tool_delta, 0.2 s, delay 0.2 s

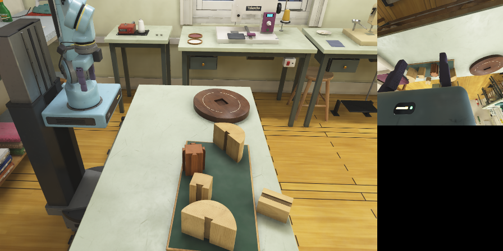R -321 403 872, 0 100 0, 4 0 100, 72. Base. Camera 1558, 0 57 82, 100 0 0

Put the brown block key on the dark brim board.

R413476537500500496500
